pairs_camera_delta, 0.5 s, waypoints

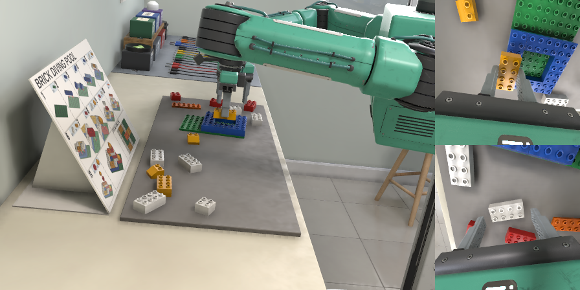R 48 -149 1663, -10 92 37, -95 2 -31, 78. L 23 -98 1450, -10 93 36, 8 -36 93, 30. Base. Camera 523, 10 -93 -37

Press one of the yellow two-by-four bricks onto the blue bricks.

R: position x=+0 y=+0 z=-1 | L: position x=-2 y=+15 z=+17 rotation rx=+0.2 ry=+0.9 rz=+0.6 grip=-30 | base forward=+0 left=+0 turn_left=+0.0
